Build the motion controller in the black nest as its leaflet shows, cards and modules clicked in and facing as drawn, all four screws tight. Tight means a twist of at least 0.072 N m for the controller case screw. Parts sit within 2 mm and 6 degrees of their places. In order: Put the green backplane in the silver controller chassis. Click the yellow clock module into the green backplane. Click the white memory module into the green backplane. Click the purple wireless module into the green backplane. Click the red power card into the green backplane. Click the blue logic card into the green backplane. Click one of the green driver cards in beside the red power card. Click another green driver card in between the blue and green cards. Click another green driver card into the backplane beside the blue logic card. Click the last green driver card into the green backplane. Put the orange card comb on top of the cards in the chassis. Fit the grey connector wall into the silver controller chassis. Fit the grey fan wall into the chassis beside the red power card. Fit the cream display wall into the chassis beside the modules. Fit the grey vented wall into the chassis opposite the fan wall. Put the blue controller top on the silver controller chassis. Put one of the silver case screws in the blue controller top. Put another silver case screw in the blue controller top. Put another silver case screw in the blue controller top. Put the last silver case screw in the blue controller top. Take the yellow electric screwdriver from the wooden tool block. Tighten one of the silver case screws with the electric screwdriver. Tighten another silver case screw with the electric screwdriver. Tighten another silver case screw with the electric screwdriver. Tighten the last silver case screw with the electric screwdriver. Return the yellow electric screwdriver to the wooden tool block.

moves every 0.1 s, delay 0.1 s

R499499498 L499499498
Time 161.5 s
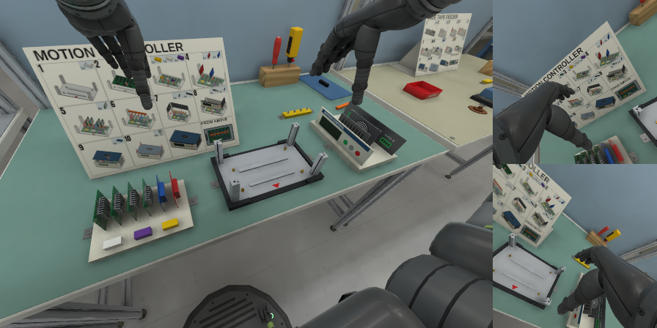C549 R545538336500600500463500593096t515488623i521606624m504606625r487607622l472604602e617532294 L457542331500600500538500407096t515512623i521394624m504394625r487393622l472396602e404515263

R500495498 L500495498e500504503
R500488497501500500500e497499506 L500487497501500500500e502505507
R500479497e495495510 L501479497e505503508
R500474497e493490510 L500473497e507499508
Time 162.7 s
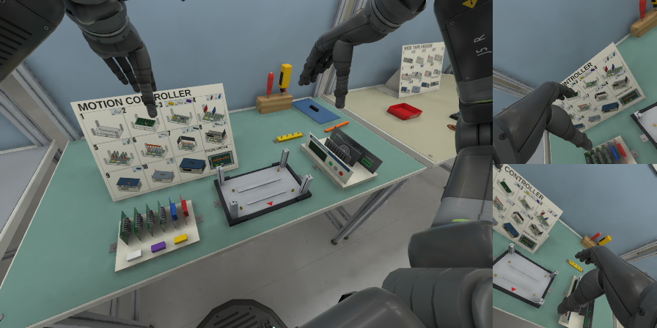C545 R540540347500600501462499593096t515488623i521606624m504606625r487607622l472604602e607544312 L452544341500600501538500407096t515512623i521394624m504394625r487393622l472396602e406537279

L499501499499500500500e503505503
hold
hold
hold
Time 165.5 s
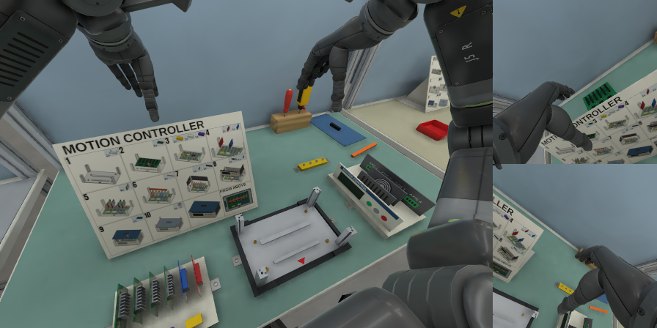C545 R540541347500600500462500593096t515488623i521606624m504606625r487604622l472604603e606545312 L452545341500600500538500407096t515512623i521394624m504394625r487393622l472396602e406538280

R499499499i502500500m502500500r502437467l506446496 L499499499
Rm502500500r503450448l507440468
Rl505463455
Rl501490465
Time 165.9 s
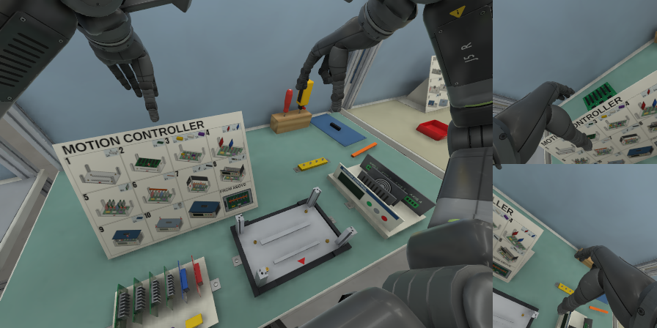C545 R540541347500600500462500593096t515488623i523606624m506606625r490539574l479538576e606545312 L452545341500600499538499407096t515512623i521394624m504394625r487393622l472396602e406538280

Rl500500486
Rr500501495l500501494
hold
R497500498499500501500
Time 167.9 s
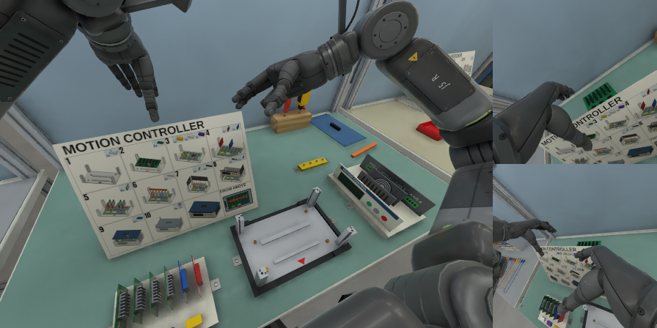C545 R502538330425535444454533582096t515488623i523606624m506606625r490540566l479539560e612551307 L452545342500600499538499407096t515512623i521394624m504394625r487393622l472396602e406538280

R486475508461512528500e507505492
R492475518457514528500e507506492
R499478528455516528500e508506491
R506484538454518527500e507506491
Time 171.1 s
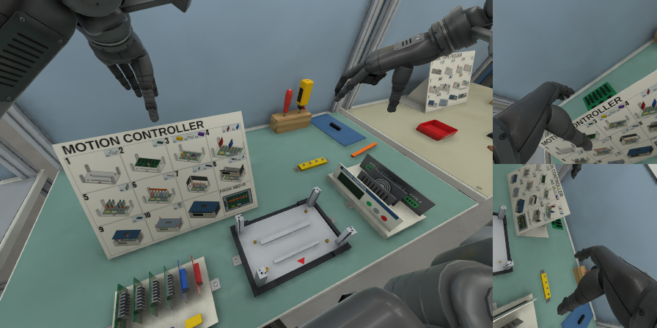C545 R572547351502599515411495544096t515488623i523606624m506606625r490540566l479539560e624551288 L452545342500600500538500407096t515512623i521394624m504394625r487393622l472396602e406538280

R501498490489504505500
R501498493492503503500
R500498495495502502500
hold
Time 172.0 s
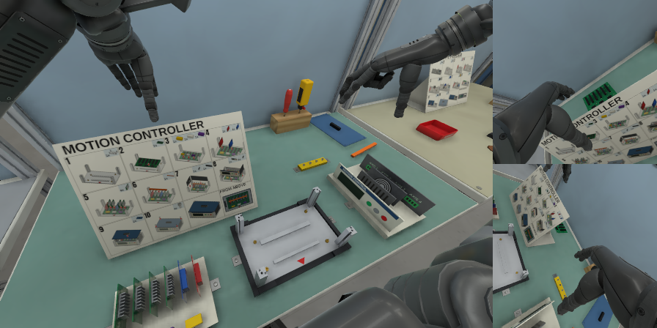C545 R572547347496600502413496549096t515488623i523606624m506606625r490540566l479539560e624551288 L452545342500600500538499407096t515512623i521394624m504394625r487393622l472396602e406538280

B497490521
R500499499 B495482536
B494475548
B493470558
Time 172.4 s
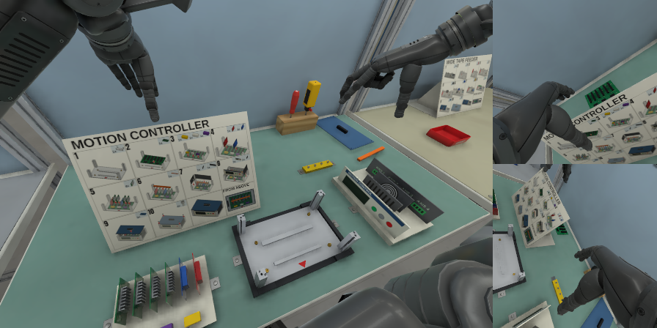C545 R573547347496600502413496550096t515488623i523606624m506606625r490540566l479539560e626551291 L452545342500600500538499407096t515512623i521394624m504394625r487393622l472396602e408538278

B492466566
B492464571
B492463573
B492463573
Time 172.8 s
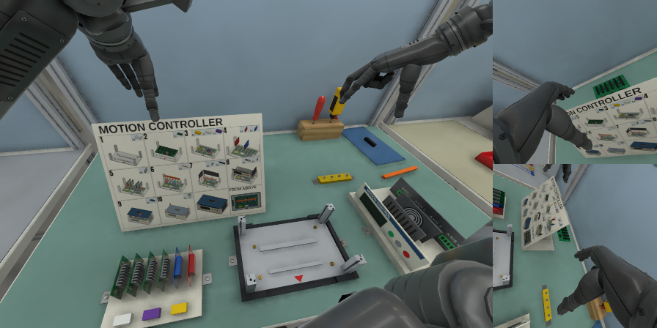C545 R572547347496600502413496550096t515488623i523606624m506606625r490540566l479539560e624551292 L452545342500600500538500407096t515512623i521394624m504394625r487393622l472396602e406538278

B492465569
B493468562
B493473553
B495480541
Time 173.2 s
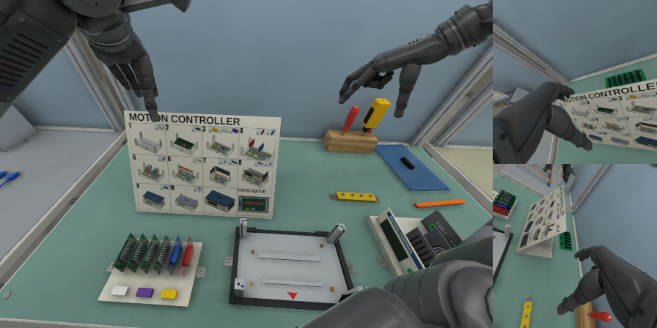C545 R572547347496600502413496549096t515488623i523606624m506606625r490540566l479539560e624551291 L452545341500600500538500407096t515512623i521394624m504394625r487393622l472396602e406538278

B496486528
B498493513
hold
hold
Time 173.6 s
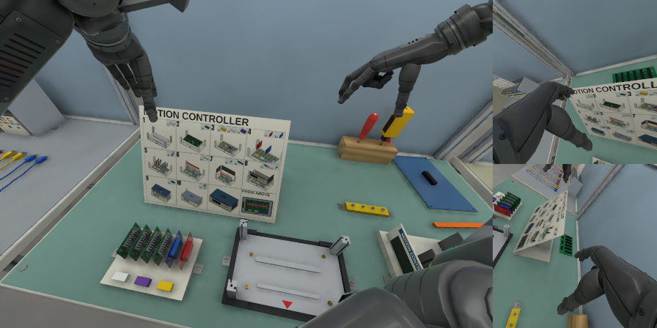C545 R571547347496600502413496549096t515488623i523606624m506606625r490540566l479539560e624551288 L451545341500600500538500407096t515512623i521394624m504394625r487393622l472396602e405539279

R498506504500498500500t500504501i500493501m500496500 B500500500
R497516511500497500500t500509501i500488501m500491500
R496528521500494500500t500511501i500486501m500488500
R493537528500492500500t500513500i501488500m500488500
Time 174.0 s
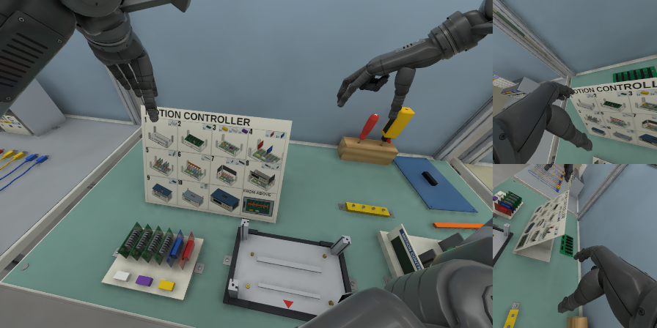C545 R571551350496600502412496547088t515494624i523595626m506600625r490540566l479539560e624552289 L452545342500600500538499407096t515512623i521394624m504394625r487393622l472396602e406538280

R490544532500490500500t500512500i501489500m500488500
R488547535501490500500t500512500i500489500m500488500
R488548536501490500500t500513500i500490500m500488500
R487549535501490500500t500505500i500495500m500494500
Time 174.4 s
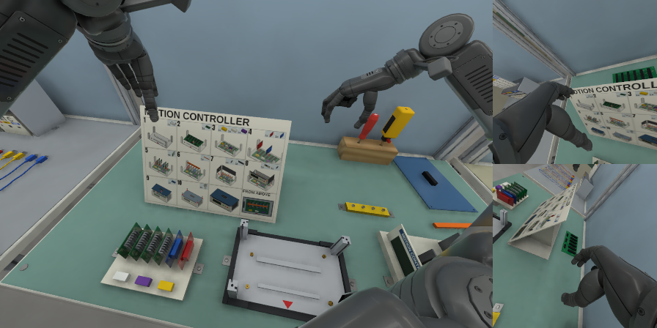C545 R567570364496600501406496534058t515510624i524581626m506584625r490540566l479539560e620554296 L452545341500600500538500407096t515512623i521394624m504394625r487393622l472396602e406538280

R483548534500490500500t500503500i500497500m500495500
R477544533501491500500t500503500m500497500
R470538528501493500500t500505499i500496499m500497499r500500499l500500499e475511529
R465532523501496500500t500501500i500499500m500499500r499500500l501500500
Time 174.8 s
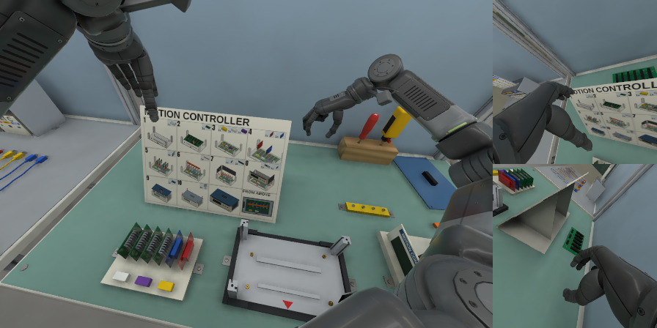C545 R560590379495600500402495521046t515516624i524576626m506577625r490540566l479539560e611559308 L452545341500600500538500407096t515512623i521394624m504394625r487393622l472396602e406538279

R461525519501497500500t500504500i500498500m500497500r500500499
R458521516t500500501i500502500m500500501r500500501
R455519513
R453517512m500501500
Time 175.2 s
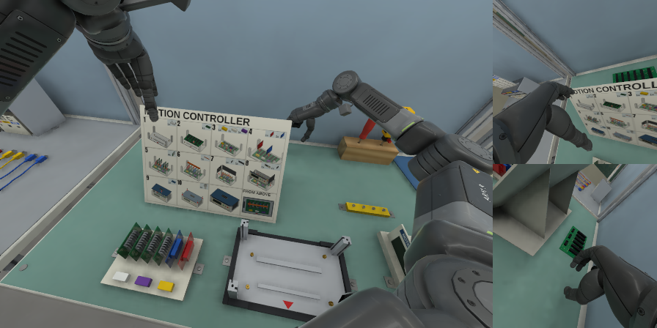C545 R544601387495600500402495517042t515518625i524575625m506576626r490540566l479539560e600564318 L452545341500600500538500407096t515512623i521394624m504394625r487393622l472396602e406538279

R453515512
R453514511r500500499
R455514510e468504517
R458512508
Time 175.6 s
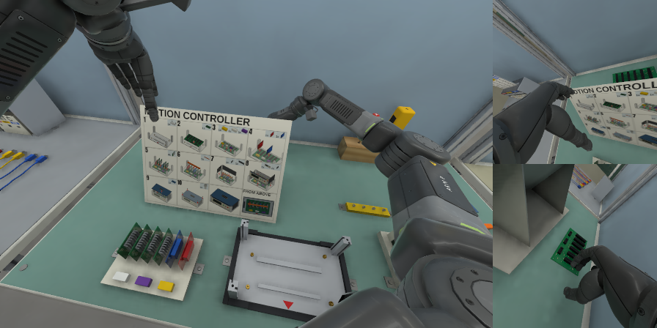C545 R524608392495600500402495517044t515518625i524576625m506576625r490540566l479539560e587567325 L452545341500600500538499407096t515512623i521394624m504394625r487393622l472396602e406538279

R463508507
R467507505
R469506505
R469506504
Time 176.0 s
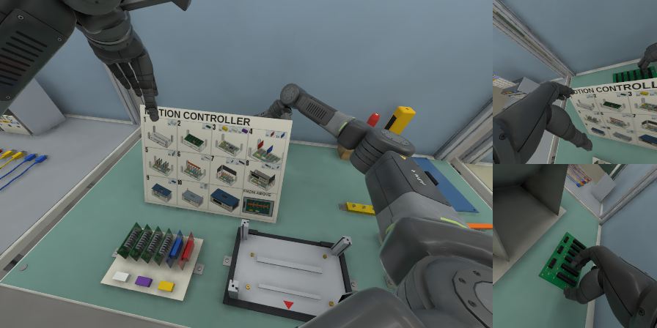C545 R509612396495600500402495517044t515518625i524576625m506576625r490540566l479539560e575568330 L452545341500600500538499407096t515512623i521394624m504394625r487393622l472396602e407538279

R473504503
R478503502
R487500500
hold
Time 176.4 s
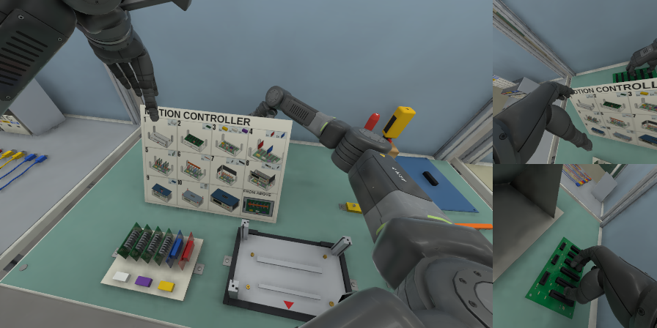C545 R499615398495600500402495517044t515518625i524576625m506576625r490540566l479539560e568569332 L452545341500600499538499407096t515512623i521394624m504394625r487393622l472396602e407538279

R500498499
hold
hold
R500506499
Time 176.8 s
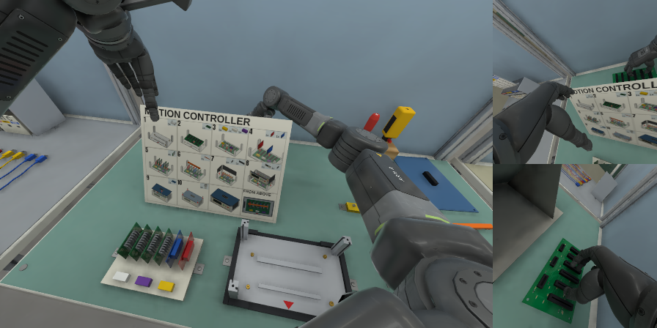C545 R499615398495600501402495517044t515518625i524576625m506576625r490540566l479539560e567569332 L452545341500600500538500407096t515512623i521394624m504394625r487393622l472396602e407538279

R501512499
R501515499500499499500
R500513499
R499511499
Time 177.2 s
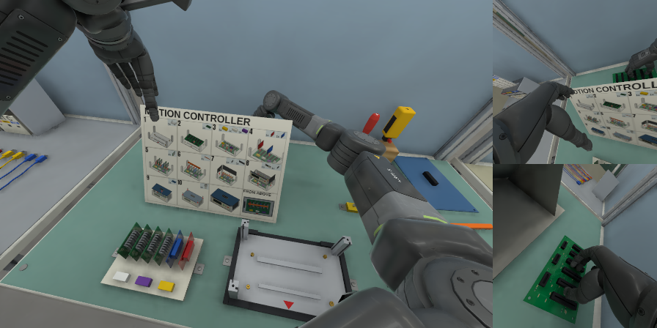C545 R499620398496600501401496516044t515518625i524576625m506576625r490540566l479539560e566572331 L452545341500600499538499407096t515512623i521394624m504394625r487393622l472396602e407538279

R500509498
R500505498
R501504498t500499499
hold
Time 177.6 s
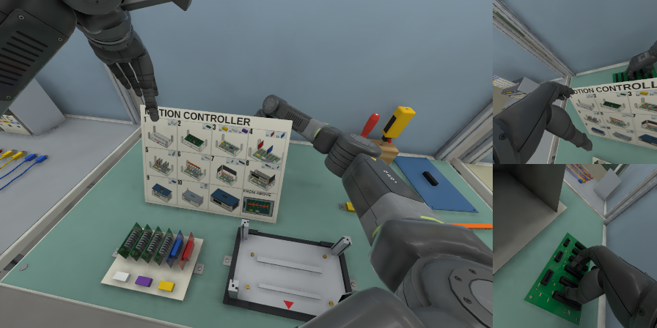C545 R499622398496600501401496516042t515518625i524576625m506575625r490540566l479539560e566573332 L452545341500600500538500407096t515512623i521394624m504394625r487393622l472396602e407538280

hold
Rt500497500
Rt500504500i500495500
Rt500509500i500489500
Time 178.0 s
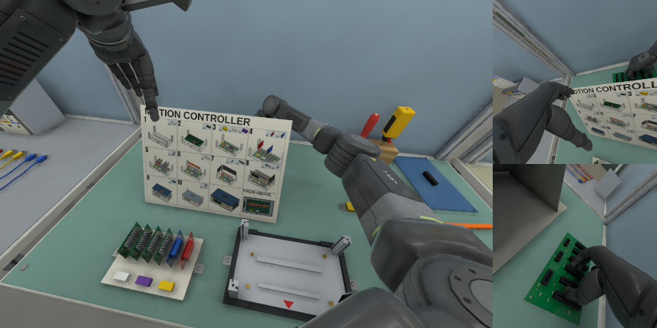C545 R499622398495600501401495516041t515519624i524575625m506575625r490540566l479539560e566573331 L452545341500600500538499407096t515512623i521394624m504394625r487393622l472396602e407538280

Rt500505500i500498500m500498500
Rt501514497i499494498m500493498r500500498l500500498
Rt502524493i498489497m500487496r500500497
Rt502526493i498487497m500487496r500500497l500500497
R500499498t502526492i498486497m500486496r500500497
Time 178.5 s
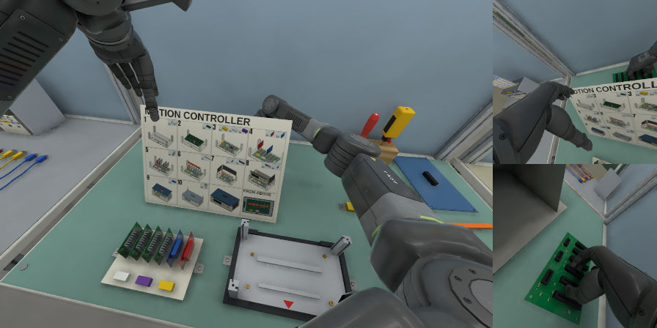C545 R499622398496600501401496516037t515522624i524574625m506574624r490540564l479539558e566573332 L452545341500600500538499407096t515512623i521394624m504394625r487393622l472396602e407538280

R500491498t502526493i499485497r500500497l501501498
R500484499r500500497l501501498
R500479499i499486497r500500497l500501498e503488501
R499482498
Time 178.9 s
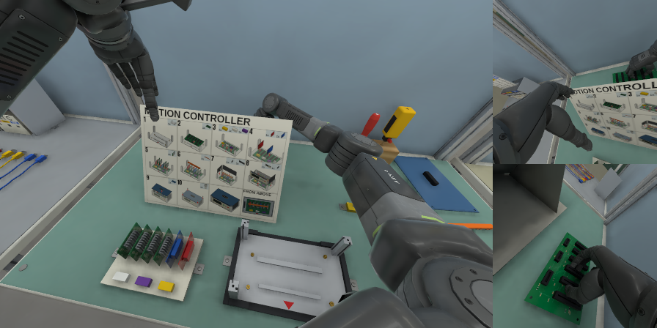C545 R500619398496600500401496516036t515522624i524573625m507573625r490540560l479540555e567570331 L452545341500600499538499407096t515512623i521394624m504394625r487393622l472396602e407538279

R499489498t503527492i498487497r500501497l500500498
R499496498
Rl500501498
hold
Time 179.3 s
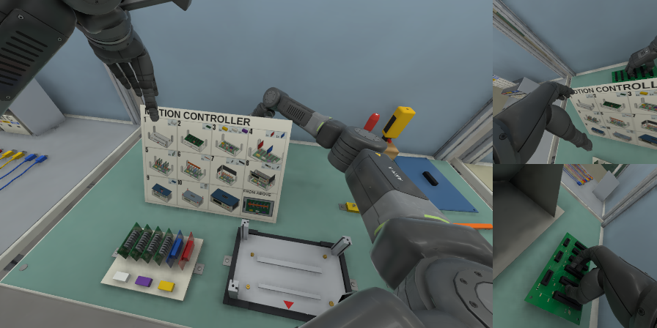C545 R500616398496600501401496516036t515522624i524573625m507573625r490541557l479541553e567569332 L452545341500600500538500407096t515512623i521394624m504394625r487393622l472396602e407538279

Rr499501499l500501499
hold
R499497498
R499496497r500502499l500500499
hold
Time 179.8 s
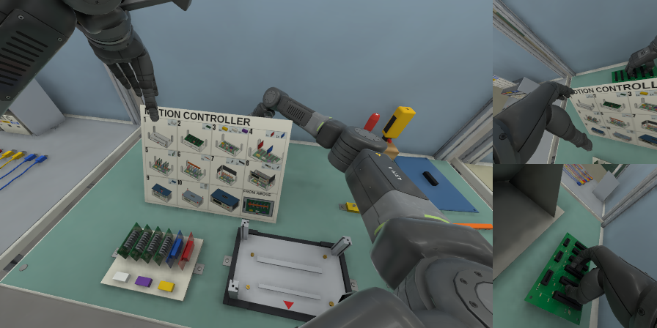C545 R499616398496600501401496516036t515522624i524573625m507573625r490542556l478542551e567569332 L452545341500600500538499407096t515512623i521394624m504394625r487393622l472396602e407538279

hold
hold
R507495497
R516491494
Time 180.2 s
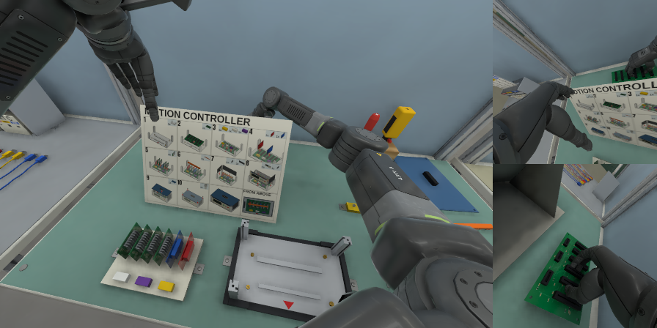C545 R500615397496600501401496516036t515522624i524573625m507573625r490543556l478542551e568569331 L452545341500600499538499407096t515512623i521394624m504394625r487393622l472396602e407538279

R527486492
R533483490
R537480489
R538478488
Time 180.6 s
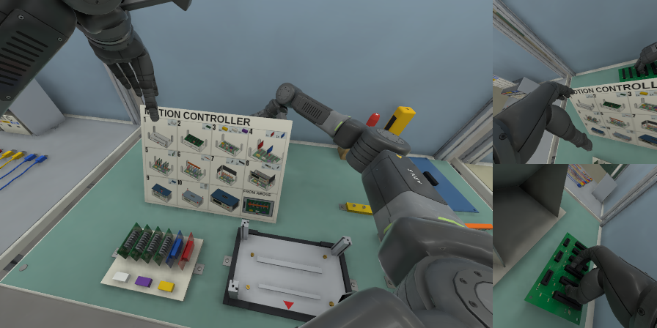C545 R513609394496600501401496516036t515522624i524573625m507573625r490543556l478542551e581567328 L452545341500600499538499407096t515512623i521394624m504394625r487393622l472396602e406538279

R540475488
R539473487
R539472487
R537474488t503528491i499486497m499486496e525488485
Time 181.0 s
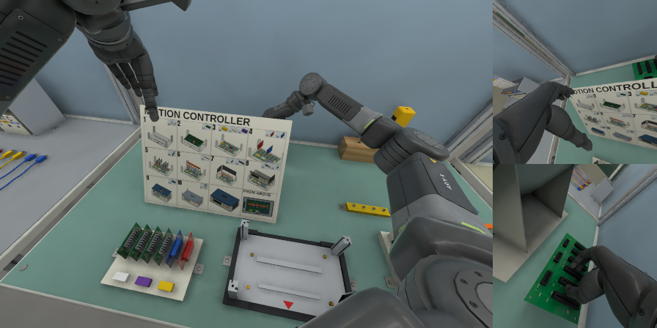C545 R530599389496600501401496516005t517542619i522563623m506563621r490543556l478542551e594563322 L452545341500600500538499407096t515512623i521394624m504394625r487393622l472396602e406538279

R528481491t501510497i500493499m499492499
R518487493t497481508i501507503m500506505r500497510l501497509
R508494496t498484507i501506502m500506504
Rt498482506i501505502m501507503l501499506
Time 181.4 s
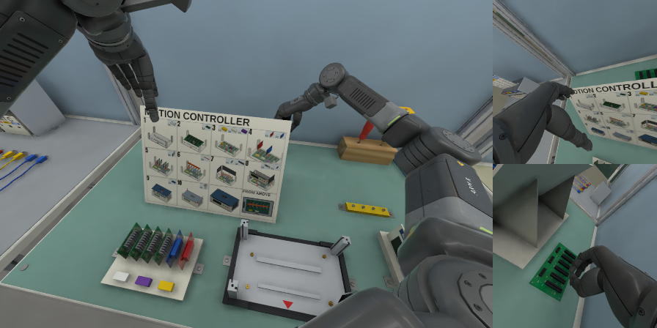C545 R538594387496600501401496516013t516536623i523564624m506563624r490540563l479539558e599561319 L452545341500600499538499407096t515512623i521394624m504394625r487393622l472396602e406538280

Rl500500502
R497500499t499492501i500503501m500504501r500500501
R492505500t500490500i500509500m500509500
R484512501500501500500t500489500i500510500m500510500
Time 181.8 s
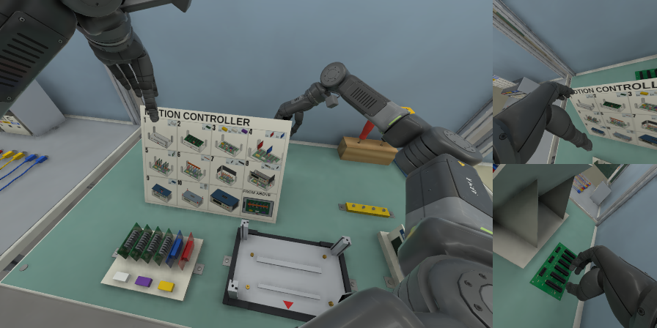C545 R537595387496600501401496516029t515525624i524569625m506569625r490540566l478539559e598561319 L452545341500600499538499407096t515512623i521394624m504394625r487393622l472396602e406538279

R477518502500502500500
R473520503
R472522504501502500500i500501500
R473522504
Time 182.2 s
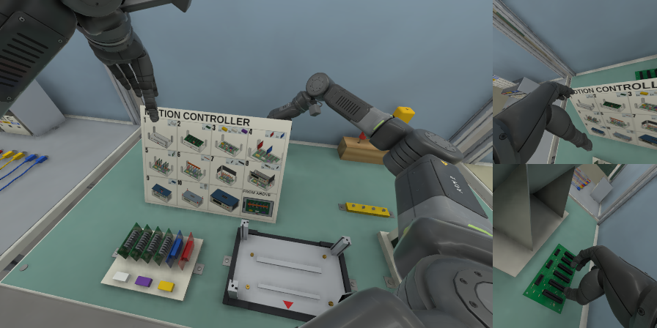C545 R527603389496600501402496519044t515517624i524576625m506576625r490540566l478539560e593565322 L452545341500600499538499407096t515512623i521394624m504394625r487393622l472396602e406538279

R478522502
R483521501500501500500
R490519500
R496514500
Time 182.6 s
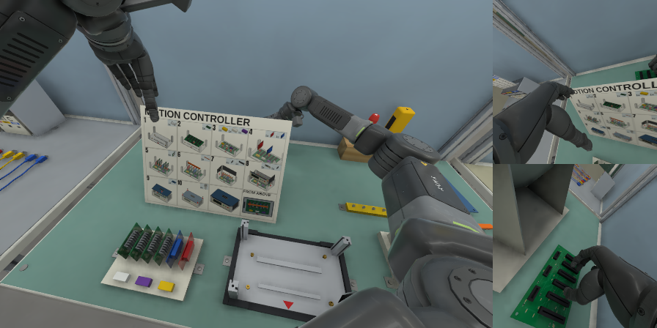C545 R520613390496600500402496520044t515517624i524576625m506576625r490540566l478539560e589569324 L452545341500600500538499407096t515512623i521394624m504394625r487393622l472396602e406538279

R499507499
hold
hold
R498505499
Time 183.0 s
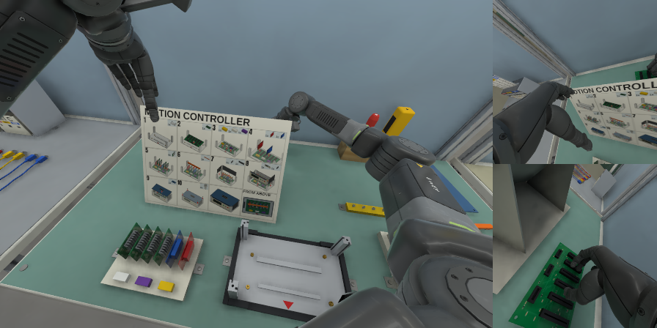C545 R520615390496600501402496520044t515517624i524576625m506576625r490540566l478539560e588570324 L452545341500600500538499407096t515512623i521394624m504394625r487393622l472396602e406538279

R498512499
R499514498e500505498
R500513498e500503499
R500511499e500503498
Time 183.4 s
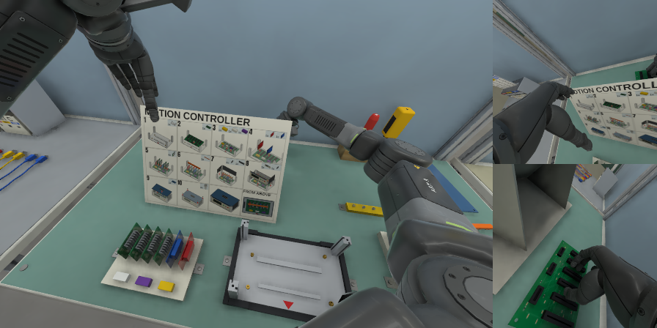C545 R519620390496600501402496520044t515517624i524576625m506576625r490540566l478539560e588572324 L452545341500600499538499407096t515512623i521394624m504394625r487393622l472396602e406538279

R499509499
R500505499
R500503499500500500500m500502501
hold
